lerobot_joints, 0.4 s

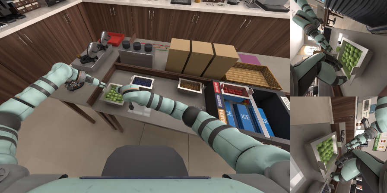R joints 53 6 -56 89 30 -76 12, 498 130 116, 62 -17 -77, 26 96 0, 24, tips 12 21 104, 18 58 105, 3 58 105. L joints 40 60 -34 81 128 -73 -87, 542 289 118, 49 -13 -86, 26 96 0, 24, tips 13 -21 104, 20 -58 105, 6 -58 105. Torso joints 264. Base. Head 0 50. Camera 123 2 607, 56 0 -83, 0 -100 0
{"right_j1.pos": 53.3, "right_j2.pos": 5.9, "right_j3.pos": -56.3, "right_j4.pos": 89.1, "right_j5.pos": 29.9, "right_j6.pos": -76.1, "right_j7.pos": 12.4, "right_grip.pos": 29, "right_thumb_x.pos": 12.3, "right_thumb_y.pos": 21.5, "right_thumb_z.pos": 103.9, "right_index_x.pos": 17.6, "right_index_y.pos": 57.5, "right_index_z.pos": 105.2, "right_middle_x.pos": 3.3, "right_middle_y.pos": 57.8, "right_middle_z.pos": 104.9, "left_j1.pos": 40.4, "left_j2.pos": 60.0, "left_j3.pos": -33.5, "left_j4.pos": 81.3, "left_j5.pos": 127.9, "left_j6.pos": -73.3, "left_j7.pos": -86.6, "left_grip.pos": 30, "left_thumb_x.pos": 12.6, "left_thumb_y.pos": -20.9, "left_thumb_z.pos": 104.1, "left_index_x.pos": 20.3, "left_index_y.pos": -57.8, "left_index_z.pos": 105.1, "left_middle_x.pos": 5.5, "left_middle_y.pos": -57.7, "left_middle_z.pos": 104.9, "t1.pos": 263.9, "forward.pos": 0.0, "left.pos": 0.0, "turn_left.pos": 0.0, "pan.pos": 0.0, "tilt.pos": 50.1}

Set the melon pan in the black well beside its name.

{"right_j1.pos": 53.2, "right_j2.pos": 6.3, "right_j3.pos": -56.3, "right_j4.pos": 89.2, "right_j5.pos": 29.9, "right_j6.pos": -75.8, "right_j7.pos": 12.2, "right_grip.pos": 30, "right_thumb_x.pos": 12.4, "right_thumb_y.pos": 21.2, "right_thumb_z.pos": 104.0, "right_index_x.pos": 17.6, "right_index_y.pos": 57.6, "right_index_z.pos": 105.1, "right_middle_x.pos": 3.3, "right_middle_y.pos": 57.9, "right_middle_z.pos": 104.9, "left_j1.pos": 40.4, "left_j2.pos": 60.0, "left_j3.pos": -33.6, "left_j4.pos": 81.5, "left_j5.pos": 127.7, "left_j6.pos": -73.2, "left_j7.pos": -86.4, "left_grip.pos": 30, "left_thumb_x.pos": 12.7, "left_thumb_y.pos": -20.6, "left_thumb_z.pos": 104.1, "left_index_x.pos": 20.3, "left_index_y.pos": -57.9, "left_index_z.pos": 105.1, "left_middle_x.pos": 5.5, "left_middle_y.pos": -57.8, "left_middle_z.pos": 104.8, "t1.pos": 263.9, "forward.pos": 0.0, "left.pos": -0.1, "turn_left.pos": 0.0, "pan.pos": -0.1, "tilt.pos": 50.0}
